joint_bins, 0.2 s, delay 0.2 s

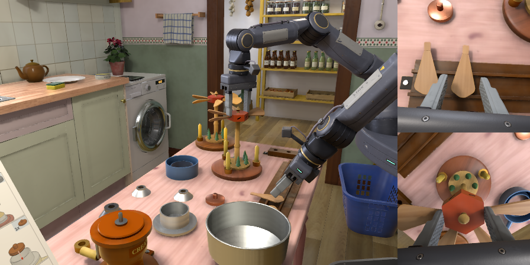R joints -8 58 19 47 -35 85 -91, 628 -94 215, 0 -1 -100, 90 44 0, 59. L joints 13 46 11 107 -114 4 68, 556 148 53, 49 -30 -82, -53 -85 0, 48. Torso joints 512. Base. Camera 831 951 482, -7 -95 -31, -100 7 -1

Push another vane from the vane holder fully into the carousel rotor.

128 128 128 128 128 128 128 115 137 136 138 127 119 136 130 111 128 128 128 128
